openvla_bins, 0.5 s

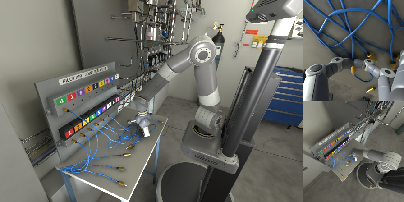R -50 216 940, 3 81 59, -34 -54 76, 0, tips 0 -13 157, 30 120 161, 0 9 160, -30 119 161. Camera 1353, 6 -89 -45

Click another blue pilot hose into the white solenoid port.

129 110 119 128 128 128 0 128 130 127 128 122 132 128 125 126 128 120 134
